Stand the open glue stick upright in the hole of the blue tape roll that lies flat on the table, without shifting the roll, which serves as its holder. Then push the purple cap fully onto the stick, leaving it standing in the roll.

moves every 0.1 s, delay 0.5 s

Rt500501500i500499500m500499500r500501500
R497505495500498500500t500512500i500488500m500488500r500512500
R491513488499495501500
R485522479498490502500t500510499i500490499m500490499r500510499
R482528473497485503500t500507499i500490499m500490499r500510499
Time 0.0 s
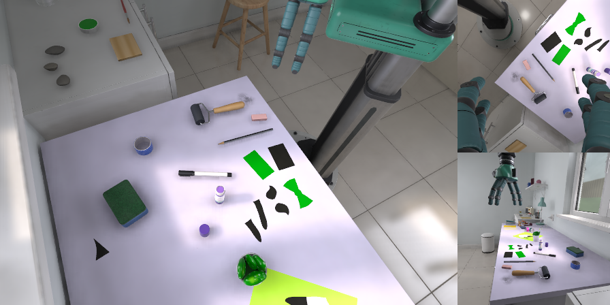C560 R538581361500600500468500405126t518426647i518574647m482574647r482426647e580471403

R481529472497482504500t500506500i500490500m500490500r500510500
R482527473496481505500t500506500i500495500m500495500r500505500
R483525475496482505500t500506500i500496500m500496500r500504500
R484524476497482505500t500499500i500492500m500492500r500508500
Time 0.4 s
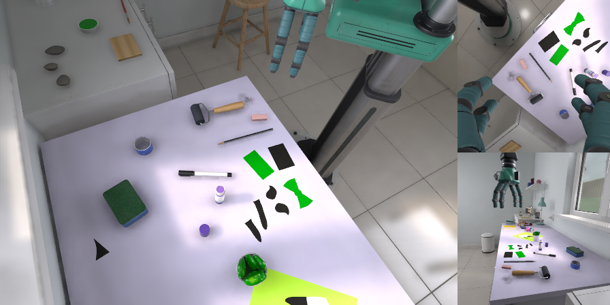C560 R535586356499600499476498403107t518438647i518561647m482561647r482439647e575474398

R485523477497482506500t500509501i500477499m500477499r500523499
R486522477497482506500t500501500i500496500m500496500r500504500
R487522478497482506500t500501500i500507500m500507500r500493500
R486522478498482506500
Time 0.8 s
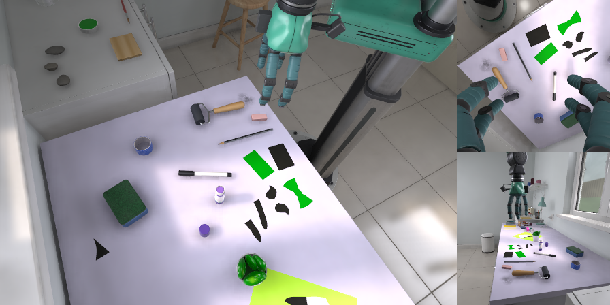C560 R528597346494600494499494400092t518445646i518553647m482553647r482447647e569480391

R486522477498482507500
R486523477498482507500
R486524476498482507500
R486524475498482507500
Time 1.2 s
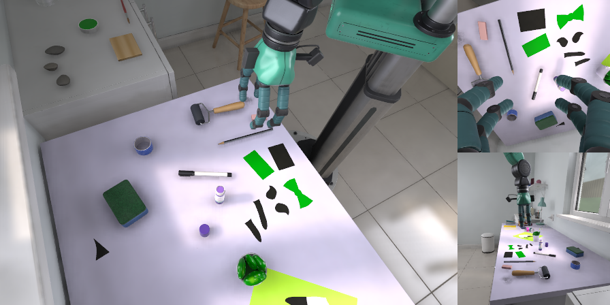C560 R522606336489599488526491404075t518450647i518541647m482541647r482459647e563488383

R485526473499482507500
R483528471499483507500
R484527472499486507500
R487521476499490505500
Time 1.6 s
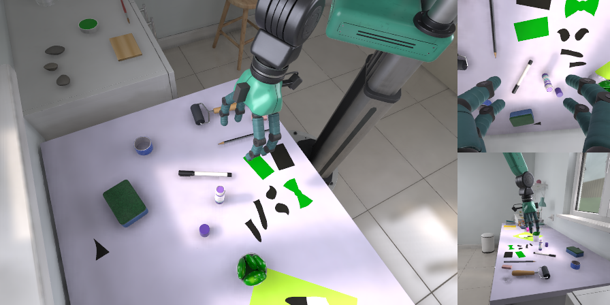C560 R516616326484597482551493415087t518448647i518551647m482551647r482449647e559497376

R492513485499494503500
hold
hold
hold
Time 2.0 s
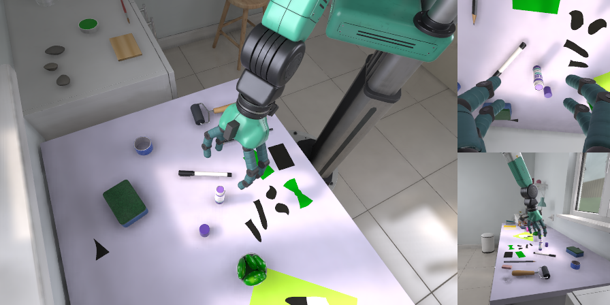C560 R509628314480595476572498431087t518448647i518551647m482551647r482449647e554509368

R500500500500500500500
R499503498t500509500i500493500m500493500r500507500
R497511495t500514500i500488500m500488500r500512500
R494519491i500488500m500488500r500512500
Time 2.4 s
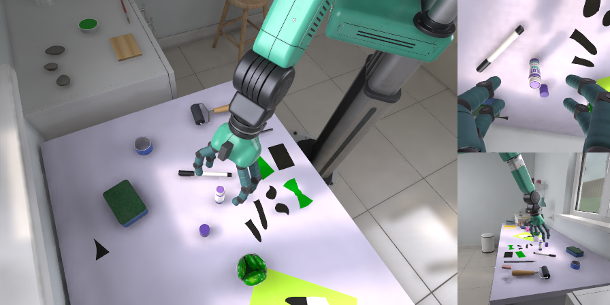C560 R506632309478594474577500436087t518448647i518551647m482551647r482449647e552517364

R492522489i500488500m500488500r500512500
R493521490i500488500m500488500r500512500
R495515493t500511500i500488500m500488500r500512500
R497508496t500512500i500488500m500488500r500512500
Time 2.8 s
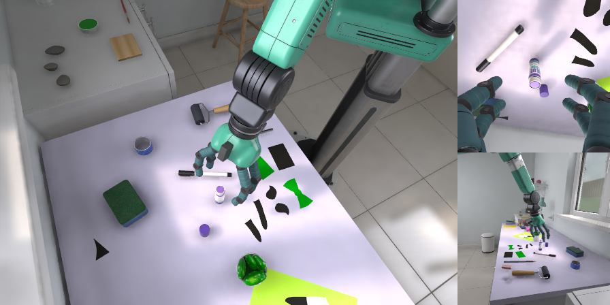C560 R505634308478594474577500436074t518456647i518546647m482546647r482454647e551519364

R499503498t500512500i500488500m500488500r500512500
R500501500t500513500i500488500m500488500r500512500
Rt500513500i500488500m500488500r500512500
Rt500513500i500493500m500493500r500507500
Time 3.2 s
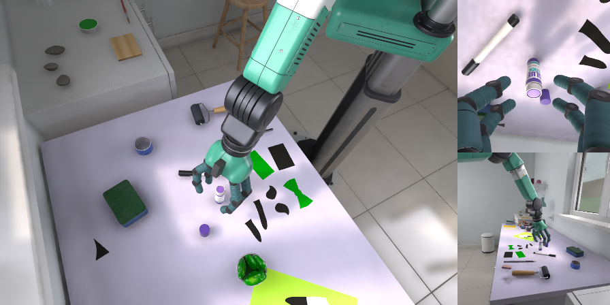C560 R503642304479594474577500436055t518462647i518533647m482533647r482467647e549527361

Rt500507497i500489496m500489496r500511496
Rt500515492i500474487m500478489r500522489
Rt500523487i500462478m500469481r500531481
Rt500524487i500464479
